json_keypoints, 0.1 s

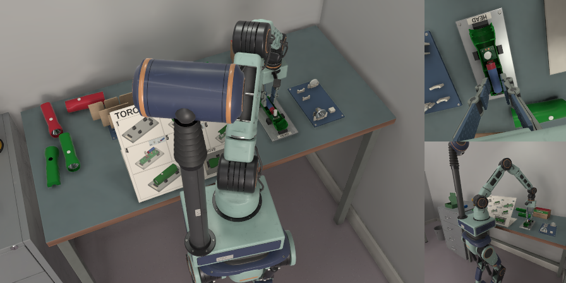R 475 -234 67, 1 0 -100, -18 98 0, 27. Base. Camera -670 190 1355, 61 -11 -79, -21 -98 -3
{"arm": {"points": [474.3, -234.3, 186.5, 479.5, -257.1, 66.6, 470.9, -211.3, 66.5]}, "base": [0.0, 0.0, 0.000]}

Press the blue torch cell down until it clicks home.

{"arm": {"points": [474.4, -234.3, 194.5, 479.5, -257.1, 74.6, 470.9, -211.3, 74.5]}}
